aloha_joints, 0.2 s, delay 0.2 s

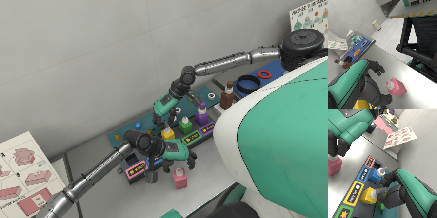R joints 98 35 -107 94 112 -42 -34, 481 -4 153, 0 0 -100, 14 99 0, 10, tips 15 35 124, 24 60 125, 6 62 125, -10 42 56, -22 41 51. L joints 82 56 -93 126 102 -55 -46, 303 53 143, 0 0 -100, 31 95 0, 63, tips 15 -8 125, 24 -85 125, 6 -85 126, -10 -40 66, -21 -39 60. Torso joints 285. Base. Camera 45 194 776, 61 -27 -74, -50 -86 -10
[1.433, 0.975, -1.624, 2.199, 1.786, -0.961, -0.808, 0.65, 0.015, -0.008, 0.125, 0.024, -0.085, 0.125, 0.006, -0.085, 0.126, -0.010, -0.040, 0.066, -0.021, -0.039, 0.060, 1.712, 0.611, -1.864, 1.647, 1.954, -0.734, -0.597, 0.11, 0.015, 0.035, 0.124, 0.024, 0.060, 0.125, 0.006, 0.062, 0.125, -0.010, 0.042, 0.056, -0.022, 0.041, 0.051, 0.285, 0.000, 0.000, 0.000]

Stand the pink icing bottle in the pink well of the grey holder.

[1.400, 0.967, -1.643, 2.184, 1.754, -0.938, -0.822, 0.65, 0.015, -0.007, 0.125, 0.024, -0.085, 0.125, 0.006, -0.086, 0.126, -0.010, -0.040, 0.066, -0.021, -0.039, 0.060, 1.643, 0.687, -1.815, 1.689, 1.978, -0.654, -0.687, 0.00, 0.016, 0.049, 0.119, 0.022, 0.054, 0.123, 0.005, 0.055, 0.122, -0.011, 0.042, 0.057, -0.021, 0.041, 0.052, 0.285, 0.000, 0.000, 0.000]
